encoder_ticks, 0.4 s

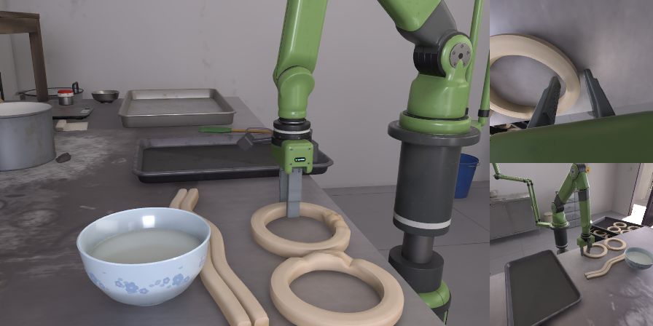R joints -57 42 129 -2 10 8, 168 261 808, 0 0 -100, 72 -70 0, 42. Camera -218 926 1131, 56 -77 -29, -81 -59 1
1399,2529,3515,2030,2165,2134,42

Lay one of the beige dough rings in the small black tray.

1398,2546,3514,2028,2143,2146,12
